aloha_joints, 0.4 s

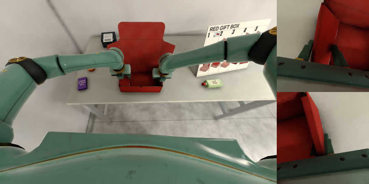R joints 99 23 -125 94 86 -60 97, 521 -122 20, 26 1 -97, 2 -100 0, 9. L joints 77 31 -89 99 84 -88 99, 510 108 49, 25 -7 -97, 2 -100 8, 51. Torso joints 318. Base. Camera 137 3 536, 48 2 -88, 4 -100 0
[1.337, 0.546, -1.561, 1.728, 1.460, -1.529, 1.720, 0.46, 1.720, 0.394, -2.179, 1.638, 1.509, -1.055, 1.701, 0.08, 0.318, 0.000, 0.000, 0.000]

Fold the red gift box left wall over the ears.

[1.345, 0.486, -1.600, 1.685, 1.442, -1.594, 1.772, 0.45, 1.705, 0.388, -2.182, 1.627, 1.485, -1.045, 1.719, 0.00, 0.318, 0.000, 0.000, 0.000]
